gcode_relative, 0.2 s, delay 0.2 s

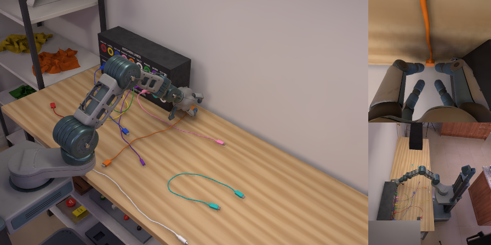R 820 -118 43, 77 3 -64, 42 73 54, 42, tips 0 -31 157, 31 0 157, 0 31 157, -31 0 157. Base. Camera -324 -940 1026, 63 48 -62, 64 -77 5

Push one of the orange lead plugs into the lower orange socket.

G91 G1 X-0.3 Y0.1 Z-1.4
